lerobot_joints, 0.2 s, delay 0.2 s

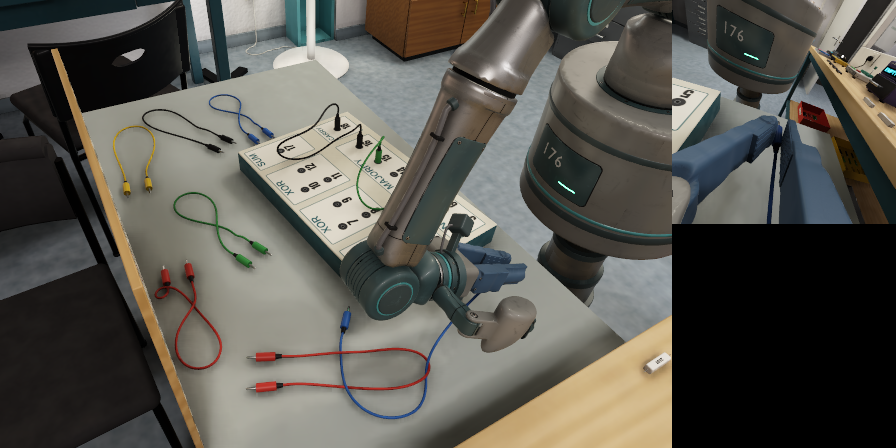R joints -17 73 80 14 95 0, 385 168 837, -93 -3 -36, -8 99 12, 10. Torso joints 234. Base. Camera 822 519 1402, -28 -66 -70, -93 37 3
{"j1.pos": -16.7, "j2.pos": 72.7, "j3.pos": 79.6, "j4.pos": 13.7, "j5.pos": 95.4, "j6.pos": -0.4, "grip.pos": 11, "t1.pos": 233.5, "forward.pos": 0.0, "left.pos": 0.0, "turn_left.pos": 0.0}

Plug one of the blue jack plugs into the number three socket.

{"j1.pos": -13.7, "j2.pos": 58.1, "j3.pos": 93.2, "j4.pos": 14.8, "j5.pos": 83.4, "j6.pos": -19.4, "grip.pos": 0, "t1.pos": 233.6, "forward.pos": 0.1, "left.pos": 0.1, "turn_left.pos": 0.0}
